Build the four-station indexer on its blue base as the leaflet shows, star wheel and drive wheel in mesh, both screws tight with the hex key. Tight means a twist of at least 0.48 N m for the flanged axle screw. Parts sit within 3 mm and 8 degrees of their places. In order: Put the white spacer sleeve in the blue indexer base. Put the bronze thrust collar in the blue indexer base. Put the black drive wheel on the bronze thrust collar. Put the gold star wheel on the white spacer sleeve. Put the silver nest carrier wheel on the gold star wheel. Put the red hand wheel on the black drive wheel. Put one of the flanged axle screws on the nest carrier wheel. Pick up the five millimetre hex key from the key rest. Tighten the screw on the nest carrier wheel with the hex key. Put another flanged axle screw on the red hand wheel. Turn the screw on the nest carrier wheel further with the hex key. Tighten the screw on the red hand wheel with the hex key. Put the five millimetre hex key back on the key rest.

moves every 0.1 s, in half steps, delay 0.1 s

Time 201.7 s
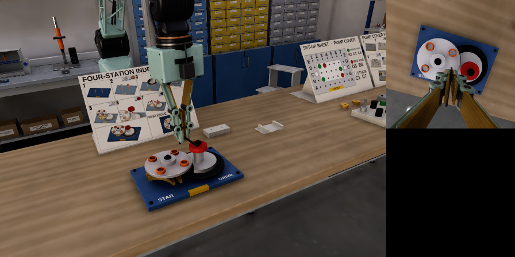C525 R488583424500600500586500550004e448421503

R520496512502570498500
R520498512502570500500
R520500514500568500500
R520500516500566500500
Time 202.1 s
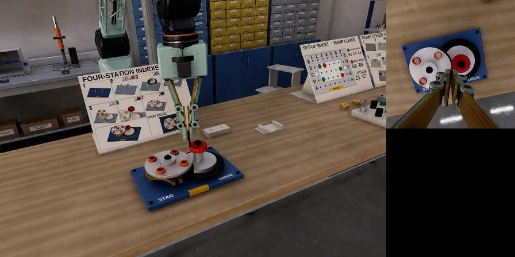C525 R493583426500600500600500503004e450421504

R518502516500562500500
R516502512500554500500
R510504508500534500500
R504504504500516498500
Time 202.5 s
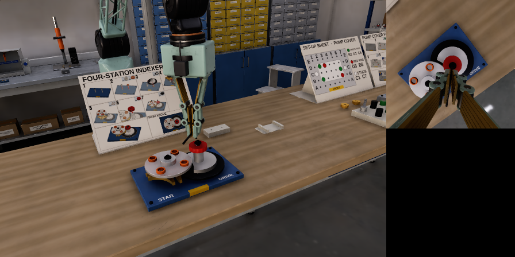C525 R496583429500600500591500459004e452420506

R500504502500506498500
hold
hold
hold
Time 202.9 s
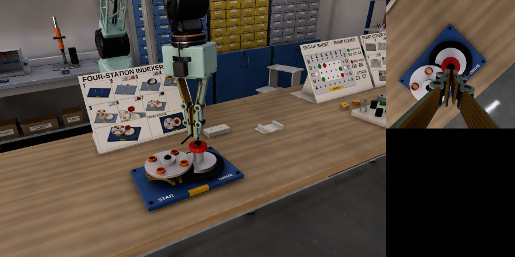C525 R497584430501600500588499452004e452420506

R500502500
R500504500
R498506500
R498508500
R500508500
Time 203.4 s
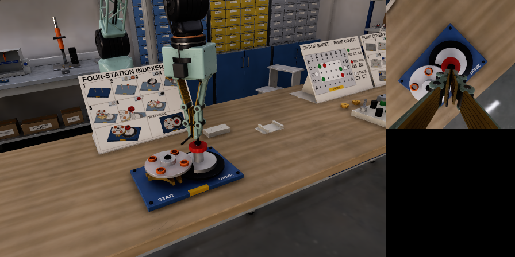C525 R497585430501600500588499452004e452421506

R500508500500502500500
R500504500500506500500
R500504502500512500500
R498504502500522500500
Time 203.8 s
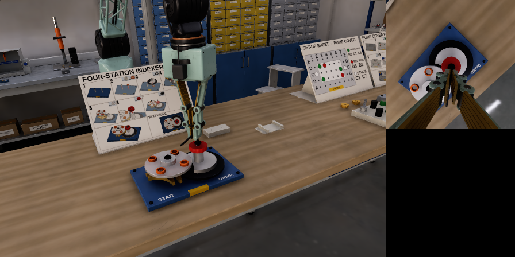C525 R497585429501600500587499450004e453421505

R498502504500532500500
R496502504500540500500
R496502504502544500500
R498502504502544500500
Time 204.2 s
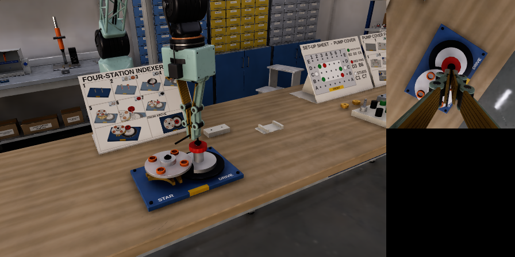C525 R496585430501600499573499431004e452421506

R498502506502544500500
R498502506500544500500
R498502506500544500500
R500502506500542500500
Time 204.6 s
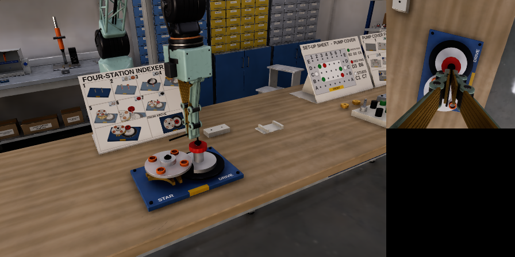C525 R495585431501600499548499412004e452420506

R500502506502542500500
R500502506502544500500
R500504506502542500500
R500504506500534500500
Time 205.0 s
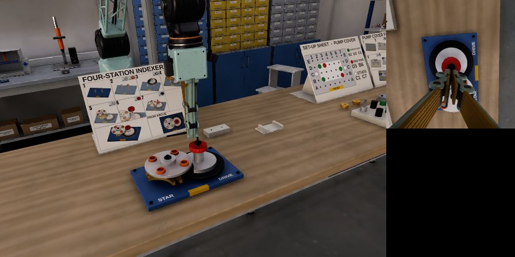C525 R495585432500600500519500402004e452420507

R500506504500524500500
R502506502500516500500
hold
hold
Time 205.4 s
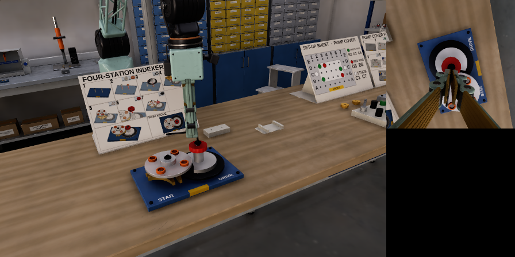C525 R495586433500600500503500400004e452419507

R502504500500502500500
hold
hold
R502504500500496500500
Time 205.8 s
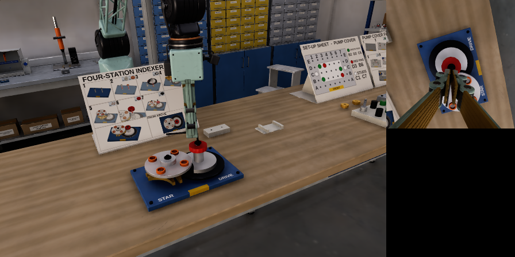C525 R495586433500600500502500400004e452420507

R502504500500492500500
R502504498500490500500
R502504498500490500510
hold
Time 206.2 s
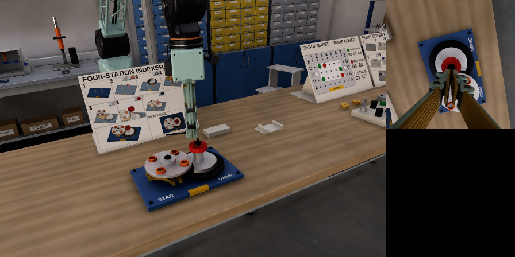C525 R495586433500600500507500400004e452420507

hold
R500502500
hold
R500492500
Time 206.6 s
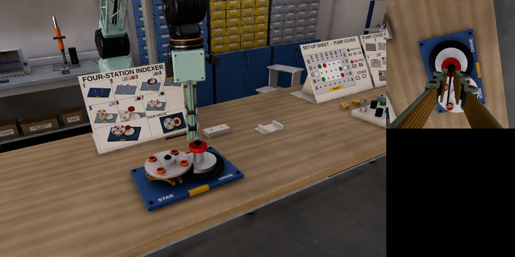C525 R495586433500600500509500400016e452420506

R500484500
R498474496
R496470486
R491474466
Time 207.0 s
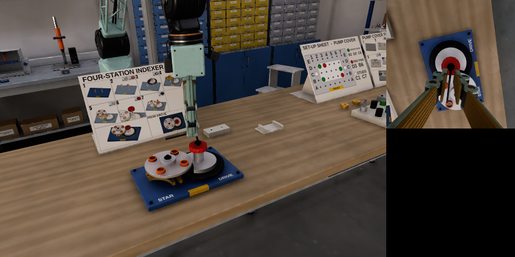C525 R495583432500600499509499400016e451419508

R487484450
R485504450
R487520464
R486530486
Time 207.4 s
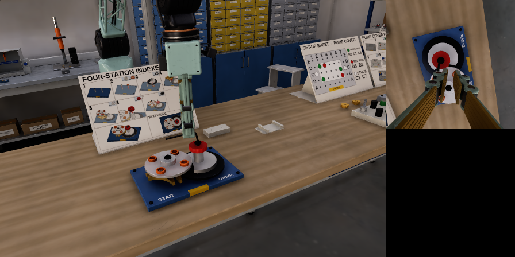C525 R492581423500600500509500400016e449420504

R484532504
R482522518498498500500
R482510522
R482502526500498500500
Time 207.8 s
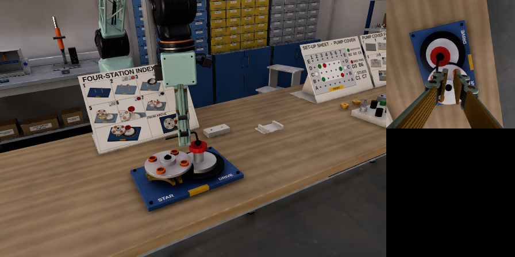C525 R489586424500600500509500400016e449422502

R484500530500496500500
R491502546500492500500
R499500564500488500500
R523498576500482500500
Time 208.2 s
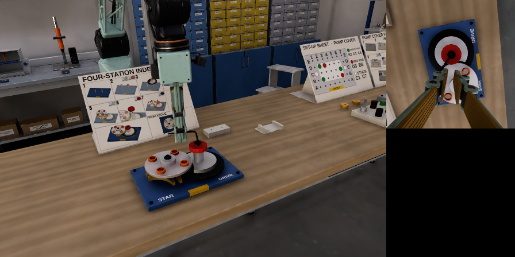C525 R486587432501600499513499401016e447419505

R547500573502478502500
R573500553502476502500
R586500523502476502500
R588502485504476500500
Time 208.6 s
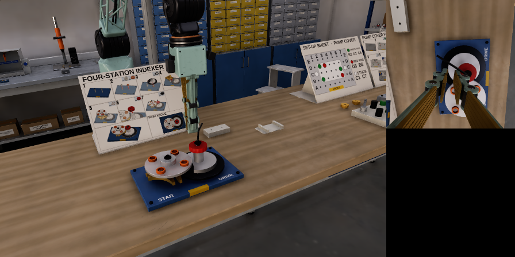C525 R497586445500600498529498404016e452415513

R579502453504476500500
R551502423502478498500
R521502410500478496500
R479502410500476496500
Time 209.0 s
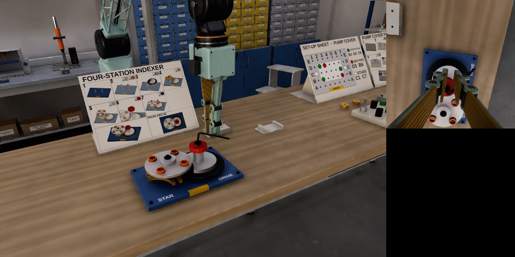C525 R511586435498600500544501410016e461423509

R447502423498476496500
R421500451498476496500
R408500481498478498500
R412500521496478500500
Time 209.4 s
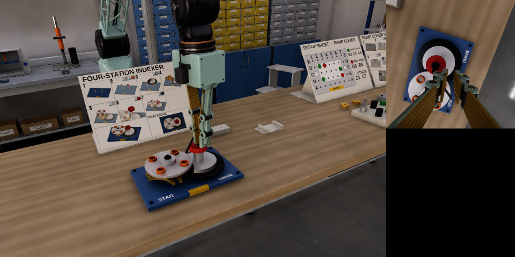C525 R499587421500600501559501419016e456427500

R427498555496476500500
R457498581498476502500
R487498590500478502500
R529500586502478504500
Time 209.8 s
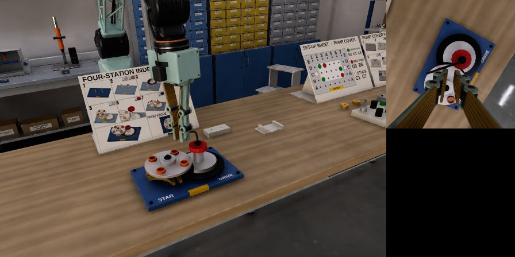C525 R487587433502600499572498430016e447419505

R557500573502476504500
R585502539502476504500
R592502509504476502500
R586500467504476500500
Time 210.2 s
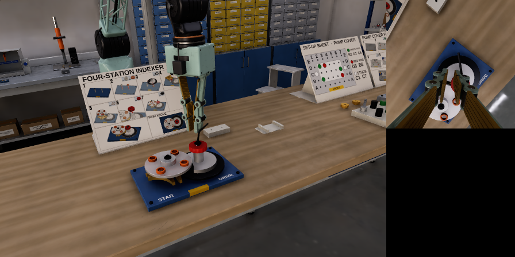C525 R499586445500600498582499443016e453415514

R569502437504476498500
R537502415502478498500
R503502408500478498500
R463500417498476496500
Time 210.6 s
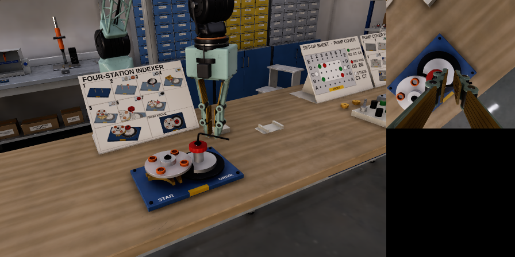C525 R510587432499600501591502458016e461424507

R435502433498476496500
R415500467498478496500
R410500499498478498500
R419500539496476500500
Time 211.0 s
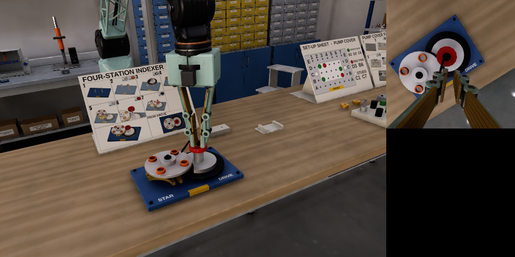C525 R497587421501600501596500473016e454427500

R437500561498478502500
R465498551498486502500
hold
hold
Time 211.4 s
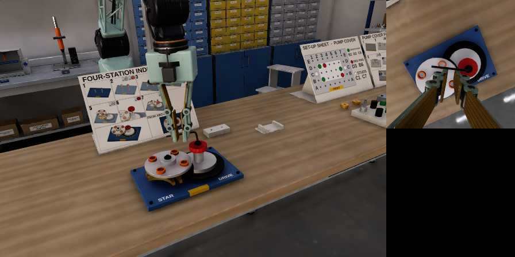C525 R486587430502600499599498486016e447419505

hold
hold
R509500540502492502500
R519502574502482502500
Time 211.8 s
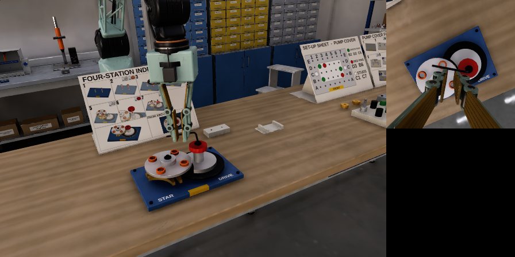C525 R486587430501600499599499486016e447419505

R545500583500476500500
R569500557500476500500
R588500523502476500500
R592500489502476500500
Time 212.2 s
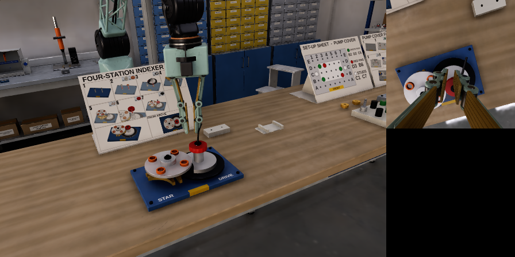C525 R496587445500600499600500503016e452415513

R577502453502476500500
R555502427502478498500
R519502410502478498500
R483502408500476496500
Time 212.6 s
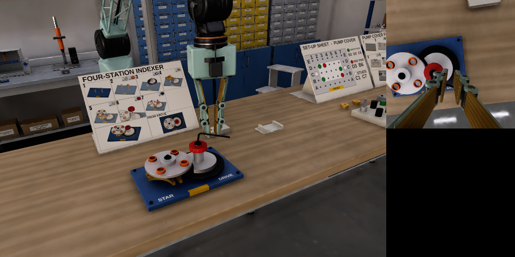C525 R511587435499600500598501519016e461423509

R447500425498476496500
R423500447496476496500
R410502483496478498500
R408500519498478498500
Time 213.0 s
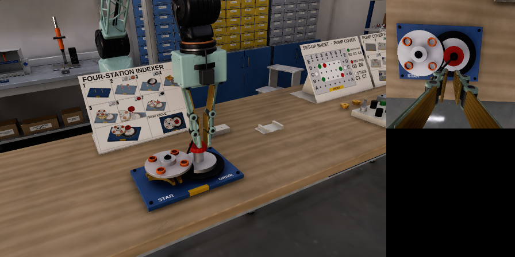C525 R500587421500600501593500536016e456428500

R427498555498478500500
R451498577498476502500
R491500590498476504500
R523498590500476504500
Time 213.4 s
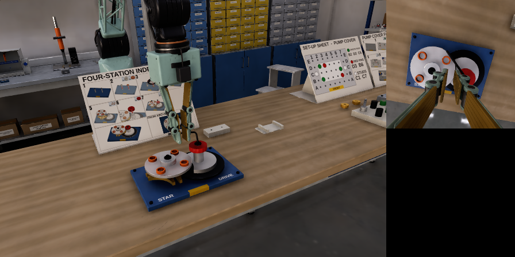C525 R487587432502600499586499551016e447419505

R559500571502476504500
R581500543504476502500
R590502505504478502500
R586502471504478502500
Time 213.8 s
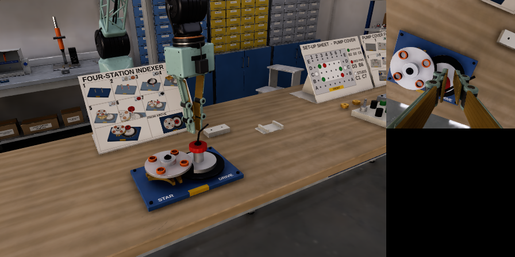C525 R499587445500600498576501565016e453415513

R567500439504476500500
R541502417502476498500
R503502408500476496500
R469502412498478496500
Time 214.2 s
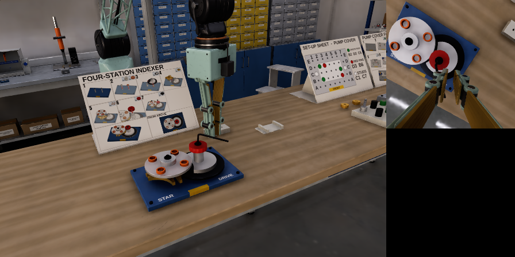C525 R511587432498600501564501577016e462424507

R433500435498478496500
R413500463498478496500
R408500503498476498500
R417500535496476500500
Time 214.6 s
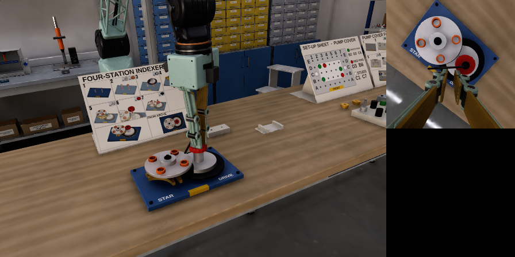C525 R497587421500600501551499586016e455427499

R441500567496476502500
R467498587498478502500
R509498590500478502500
R541500583502476504500
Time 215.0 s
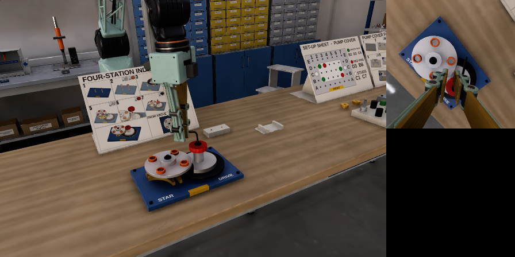C525 R487587435502600499536501593016e447418506

R569502557504476504500
R584500531504478502500
R582500501504482500500
R570500481502484500500
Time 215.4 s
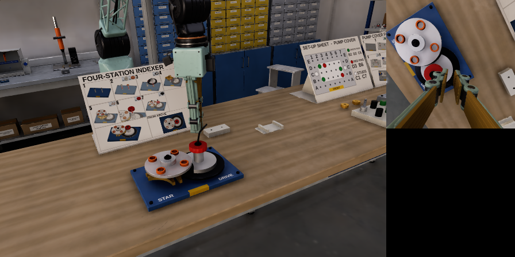C525 R501587445500600499520501598016e454416513

R551502465502486500500
R537502461502488498500
R524500468500490496500
R510500480
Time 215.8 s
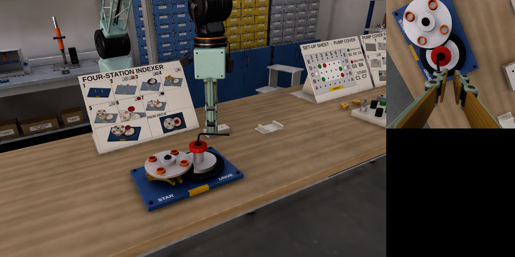C525 R511587439499600500510500599016e461422510

R502496498
R496490510498502498500
R492472514500504500500
R490460504500502504508
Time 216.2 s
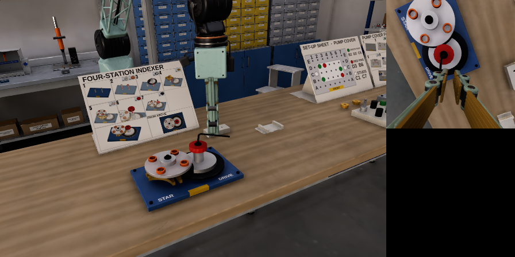C525 R511586439500600500509500600016e461422509

R482468486502500510500
R476484470502498518500
R473498464502498520500
R480504472502498518500
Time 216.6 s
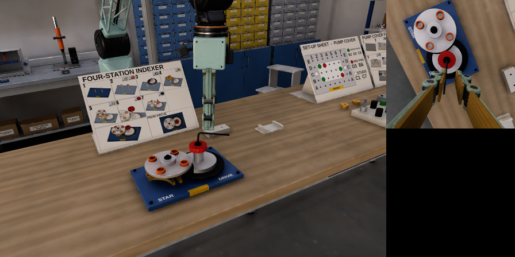C525 R507580435493600501509500600024e460421511

R488504484
hold
hold
hold
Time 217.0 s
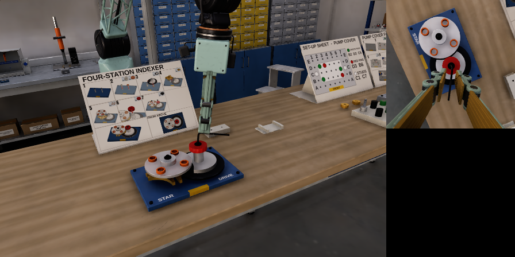C525 R505580432487599502509499600024e462424507

R498504500498498500496
R498508500
R496514502500498498500
R496520502500498496500
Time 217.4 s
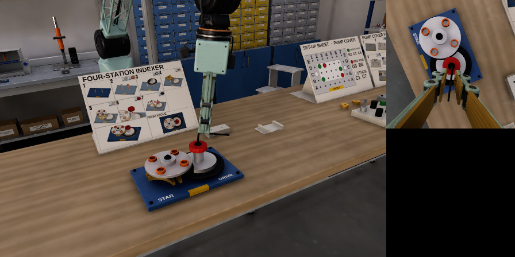C525 R504582432487599501508500600020e463424508

R494524502500498494500
R496524502500498494500
R496518500500498496500
R496510502500498498480
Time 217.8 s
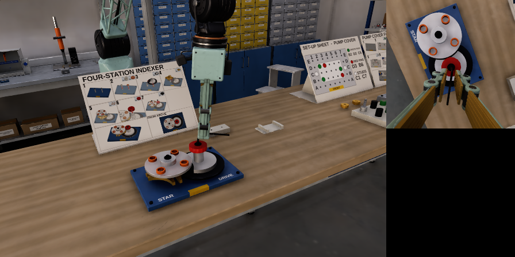C525 R504586433490600501506500600020e462425506

R498504500
hold
hold
hold
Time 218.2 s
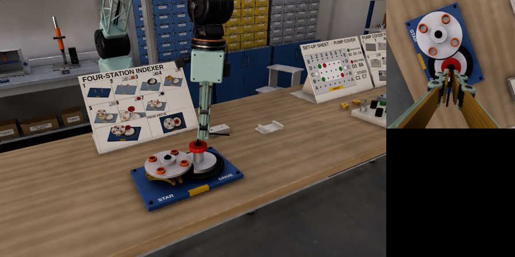C525 R503587433491600501505500600005e461425506

hold
R500500500500500498500
R500500500500500496500
R498500500500500494500
